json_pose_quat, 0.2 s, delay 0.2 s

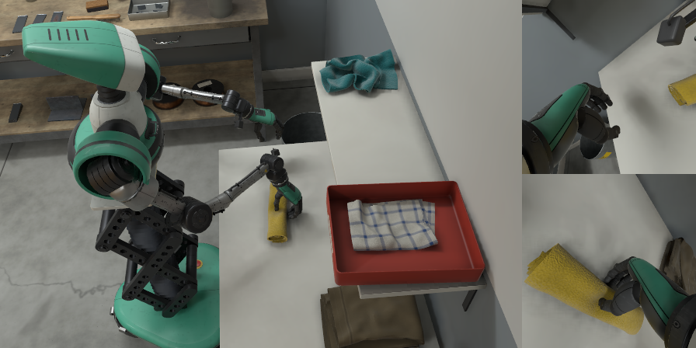R 474 -17 807, -34 -15 -93, 94 -15 -32, 34, tips 14 21 125, 21 70 126, 4 71 125, -13 71 122, -27 75 110. L 450 253 907, 14 0 -99, -99 -1 -14, 43, tips 15 -18 124, 21 -76 125, 4 -76 125, -12 -76 121, -27 -78 110. Base. Camera 393 -1133 2241, 1 67 -74, 100 -7 -6
{"right": {"position": [0.474, -0.017, 0.807], "rotation": [0.060, -0.736, -0.650, 0.179], "gripper": 0.034, "thumb": [0.014, 0.021, 0.125], "index": [0.021, 0.070, 0.126], "middle": [0.004, 0.071, 0.125], "ring": [-0.013, 0.071, 0.122], "little": [-0.027, 0.075, 0.110]}, "left": {"position": [0.450, 0.253, 0.907], "rotation": [0.049, -0.707, 0.704, -0.048], "gripper": 0.043, "thumb": [0.015, -0.018, 0.124], "index": [0.021, -0.076, 0.125], "middle": [0.004, -0.076, 0.125], "ring": [-0.012, -0.076, 0.121], "little": [-0.027, -0.078, 0.110]}, "base": [0.000, 0.000, 0.000]}

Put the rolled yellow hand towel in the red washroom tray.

{"right": {"position": [0.468, -0.017, 0.807], "rotation": [0.069, -0.733, -0.650, 0.189], "gripper": 0.020, "thumb": [0.015, 0.029, 0.124], "index": [0.021, 0.060, 0.126], "middle": [0.004, 0.063, 0.125], "ring": [-0.013, 0.063, 0.122], "little": [-0.027, 0.067, 0.110]}, "left": {"little": [-0.028, -0.077, 0.109]}}
